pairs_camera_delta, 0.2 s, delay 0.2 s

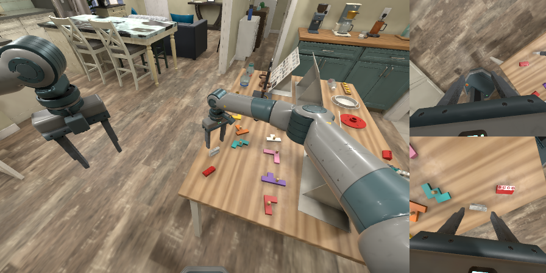R 54 30 847, 0 71 70, -83 39 -40, 78. L -296 53 465, 0 71 71, 77 -45 45, 78. Base. Head 0 45. Camera 715, 0 -71 -71

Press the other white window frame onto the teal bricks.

R: position x=-1 y=+13 z=+13 rotation rx=+0.6 ry=-0.2 rz=+0.2 | L: position x=+0 y=+0 z=+0 | base forward=+0 left=+0 turn_left=+0.0
